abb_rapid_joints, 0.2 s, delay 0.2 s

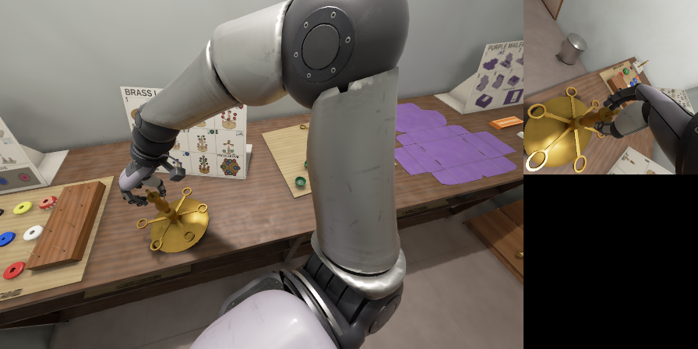R joints 152 5 32 104 23 -37 -77, 423 83 186, 0 0 -100, 9 100 0, 28, tips 12 19 105, 20 59 105, 5 60 105, -8 36 47. Torso joints 694. Base. Head -31 54. Camera 113 -39 557, 51 -30 -81, -51 -86 0
MoveAbsJ [152.4,5.2,31.7,104.2,22.9,-36.9,-77.3], vmax, fine, tool0;
g_MoveTo 28.2;
Set_thumb [12.3,18.5,104.8];
Set_index [20.0,58.6,105.0];
Set_middle [5.3,60.0,105.0];
Set_ring [-8.1,35.7,46.9];
Set_torso [694.0];
Set_base [0.0,0.0,0.0];
Set_head [-30.8,53.9];

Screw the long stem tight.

MoveAbsJ [134.5,2.8,40.8,78.4,6.5,-75.1,-106.4], vmax, fine, tool0;
g_MoveTo 24.7;
Set_thumb [12.5,21.4,104.5];
Set_index [20.1,57.8,105.0];
Set_middle [5.3,59.3,104.9];
Set_ring [-8.1,33.8,55.4];
Set_torso [693.0];
Set_base [-0.1,-0.2,0.0];
